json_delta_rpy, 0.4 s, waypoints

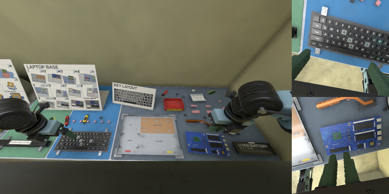R 333 -292 176, 0 0 -100, -6 -100 0, 14. L 318 391 125, 0 1 -100, 0 -100 -1, 110. Base. Head 0 50. Camera 171 0 585, 64 0 -77, 0 -100 0

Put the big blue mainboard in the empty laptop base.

{"right": {"position": {"x": -25.2, "y": -52.8, "z": -90.3}, "rotation": {"roll": 0.1, "pitch": 0.1, "yaw": -0.9}}, "left": {"position": {"x": 0.0, "y": 0.0, "z": -3.0}, "rotation": {"roll": 0.1, "pitch": 0.0, "yaw": 0.1}}, "head": {"pan": 0.1, "tilt": -0.1}}
